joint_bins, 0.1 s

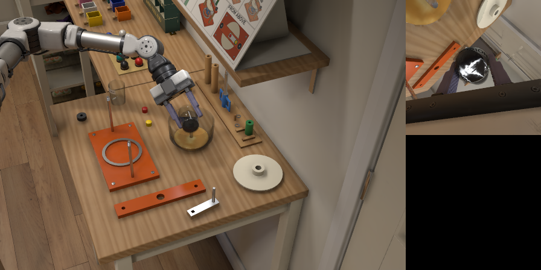R joints -69 84 91 108 55 50 91, 748 -58 132, 19 -81 -56, 84 -16 51, 50. Torso joints 665. Base. Camera 347 -1037 1028, 30 68 -67, 92 -40 2

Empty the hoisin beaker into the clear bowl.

129 122 126 121 118 136 129 94 128 128 128 128
